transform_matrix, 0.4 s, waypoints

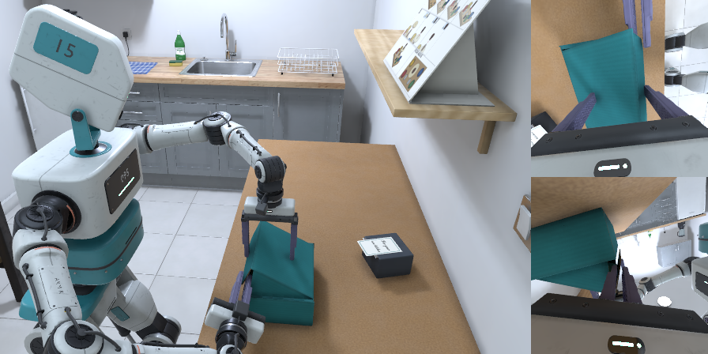R 475 -104 923, -1 100 0, -92 -1 39, 13. L 530 -2 933, 0 0 -100, -100 -1 0, 114. Base. Camera 619 -949 1673, -9 88 -47, 99 11 0
right matrix: -0.391 -0.921 -0.007 0.475 0.000 -0.008 1.000 -0.104 -0.921 0.391 0.003 0.923; gripper: 0.013
left matrix: 0.005 -1.000 0.002 0.530 -1.000 -0.005 0.001 -0.002 -0.001 -0.002 -1.000 0.933; gripper: 0.114
base: 0.000 0.000 0.000

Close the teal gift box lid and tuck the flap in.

right matrix: -0.391 -0.920 -0.006 0.472 -0.001 -0.006 1.000 -0.126 -0.920 0.391 0.002 0.923
left matrix: 0.007 -1.000 -0.001 0.531 -1.000 -0.007 0.000 -0.002 0.000 0.001 -1.000 0.932; gripper: 0.113
